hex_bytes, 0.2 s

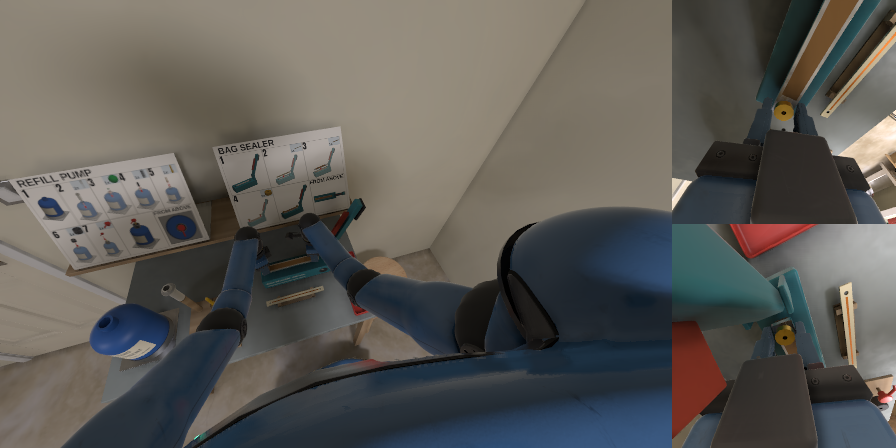R -91 859 477, 0 100 0, 8 0 -100, 32. L -292 857 416, 0 100 -1, 52 0 -85, 33. Base. Camera 968, 0 80 60, 100 0 0

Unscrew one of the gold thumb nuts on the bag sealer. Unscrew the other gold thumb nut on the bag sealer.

800800800800800800CD8800800800800800800D3C800800800
